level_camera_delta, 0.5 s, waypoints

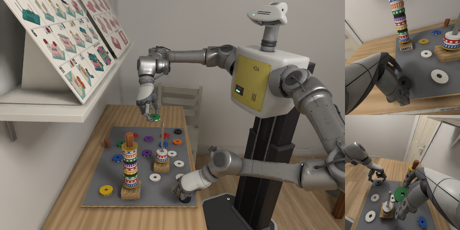R -54 447 890, 33 94 -7, -32 4 -95, 30, tips 14 19 123, 16 81 124, 7 48 68, -11 47 60. L 82 666 695, -6 94 34, 96 -4 28, 39, tips 13 -13 128, 16 -89 129, 7 -47 80, -11 -44 71. Base. Camera 1569, 2 44 90, 100 -5 0

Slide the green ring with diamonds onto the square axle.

R539503486499500498485t500510498i502490497m500500500r500499500 L500500500500500500501t500501500i500500500m500500500r500500500 B500500500
